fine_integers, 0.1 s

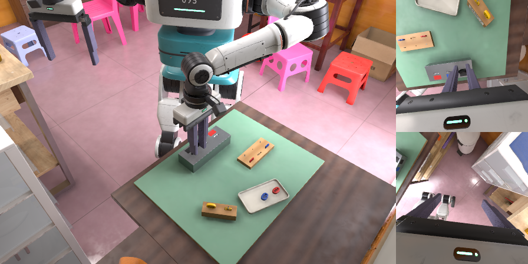R 390 -297 270, 0 0 -100, 0 -100 0, 128. L 507 97 93, 0 1 -100, 84 -55 0, 24. Base. Camera 1078 211 728, -70 -14 -70, -19 98 0
39013,-29680,26975,31415,-22,7,12800,50745,9671,9262,-27612,-14908,-98,2367,0,0,0

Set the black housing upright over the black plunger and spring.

39017,-29657,26979,31414,-21,9,12800,50341,8978,8762,-27633,-14909,-63,2100,-2,0,1
